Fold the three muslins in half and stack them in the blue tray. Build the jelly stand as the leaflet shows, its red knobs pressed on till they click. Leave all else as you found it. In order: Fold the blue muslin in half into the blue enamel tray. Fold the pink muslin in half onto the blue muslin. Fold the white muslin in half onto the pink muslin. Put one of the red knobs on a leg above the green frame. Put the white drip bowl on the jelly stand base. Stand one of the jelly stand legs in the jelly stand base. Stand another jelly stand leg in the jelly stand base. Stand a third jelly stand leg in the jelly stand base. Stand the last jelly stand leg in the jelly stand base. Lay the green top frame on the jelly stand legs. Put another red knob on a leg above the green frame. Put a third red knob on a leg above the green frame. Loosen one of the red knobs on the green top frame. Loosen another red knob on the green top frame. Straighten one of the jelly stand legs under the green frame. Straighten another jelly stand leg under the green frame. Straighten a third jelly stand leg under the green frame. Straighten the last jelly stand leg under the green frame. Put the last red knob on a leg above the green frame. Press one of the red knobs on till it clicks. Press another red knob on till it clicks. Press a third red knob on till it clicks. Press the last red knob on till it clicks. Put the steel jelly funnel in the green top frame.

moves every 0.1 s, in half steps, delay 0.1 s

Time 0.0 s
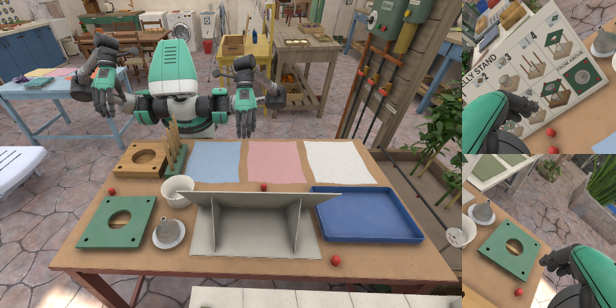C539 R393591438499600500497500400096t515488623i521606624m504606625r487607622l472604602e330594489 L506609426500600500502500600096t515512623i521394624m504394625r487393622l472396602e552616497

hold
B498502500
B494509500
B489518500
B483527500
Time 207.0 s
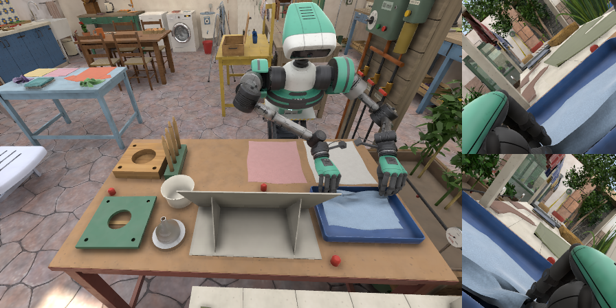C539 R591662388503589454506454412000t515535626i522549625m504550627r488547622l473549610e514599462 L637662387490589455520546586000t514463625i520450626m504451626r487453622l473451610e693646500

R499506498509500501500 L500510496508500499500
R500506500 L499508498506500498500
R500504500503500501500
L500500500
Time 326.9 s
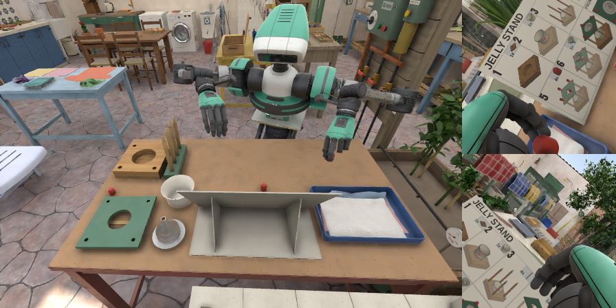C539 R491595398511587452531451419023t515528625i521566625m504566625r487566622l472568610e439589513 L583624399505599484558510581017t517471624i524440625m507439625r490457556l478458551e669604459

B503468514
B503460517
B503453521
B504447524
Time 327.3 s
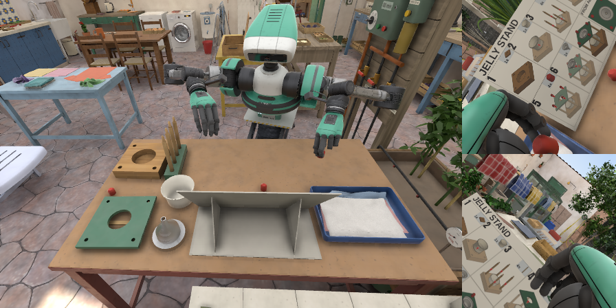C539 R484595400513587453534451420023t515528625i521566625m504566625r487566622l472568610e430589513 L576624404506599484555510583017t517471624i524440625m507439625r490457556l478458551e662604466

Lt501479494m499510496 B505442527
B506437528
B506432530
B506429532
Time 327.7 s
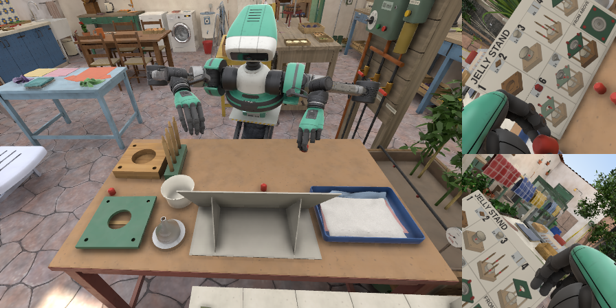C539 R470595402517587454541451423023t515528625i521566625m504566625r487566622l472568610e404589509 L561624415507599484548510587017t516471625i524440625m507439625r490457556l478458551e639604485

B506427533
B506426533
B507425533
B507426533
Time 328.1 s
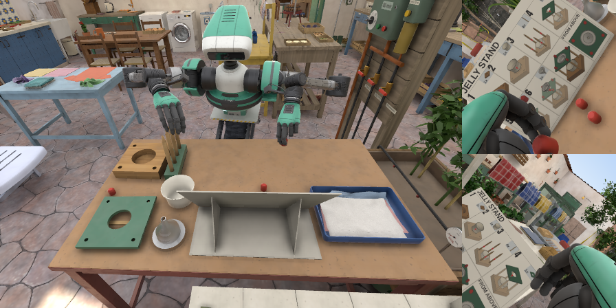C539 R454595404522587456548451427023t515528625i521566625m504566625r487566622l472568610e379589504 L543623425509599485539510591017t516471625i524440625m507439625r490457556l478458551e615604501

B506427533
B506430532
B506433530
B505438527
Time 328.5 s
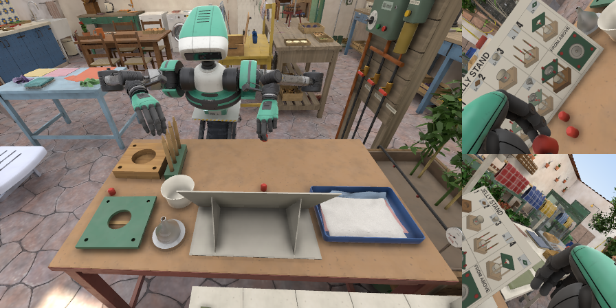C539 R438595403526587458554451432023t515528625i521566625m504566625r487566622l472568610e355589496 L526623432510598486531510594017t516471625i524440625m507439625r490457556l478458551e591604515

B504443525
B504450523
B504456520
B503463517
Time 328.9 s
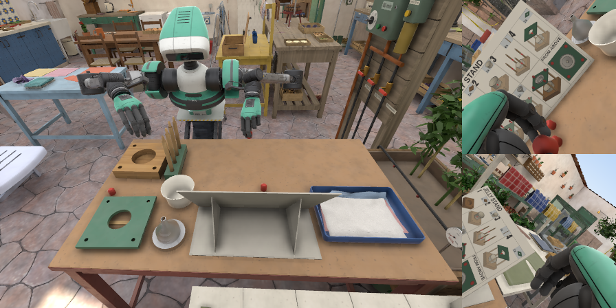C539 R427595402529587460559451436023t515528625i521566625m504566625r487566622l472568610e338589489 L512623437511598487525510596017t516471625i524440625m507439625r490457556l478458551e572604524

B502470513
B501479509
B500487505
hold
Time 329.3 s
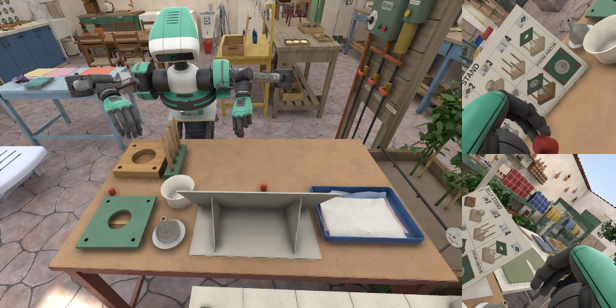C539 R422595401530587460560451437023t515528625i521566625m504566625r487566622l472568610e330589486 L506623438512598487522510597017t516471625i524440625m507439625r490457556l478458551e563604527

hold
hold
hold
hold
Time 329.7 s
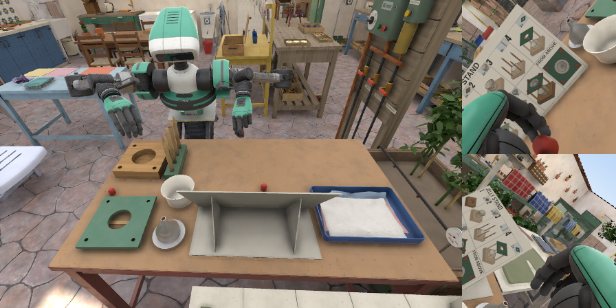C539 R423595401529587460561451437023t515528625i521566625m504566625r487566622l472568610e330589486 L507624438511599487522510597017t516471625i524440625m507439625r490457556l478458551e563604527

hold
hold
hold
hold
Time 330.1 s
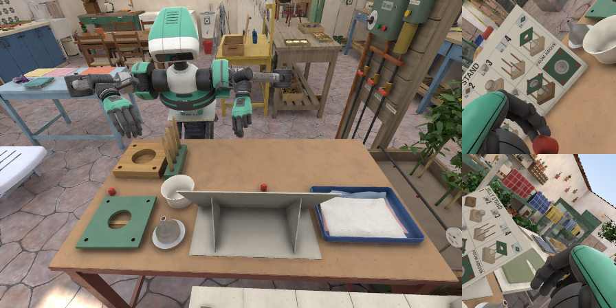C539 R422595401530587460561451437023t515528625i521566625m504566625r487566622l472568610e330589486 L507624438511599487522510597017t516471625i524440625m507439625r490457556l478458551e563604527

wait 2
B503500500
B510500500
Lt500479493i498508498 B520500500
B526500500
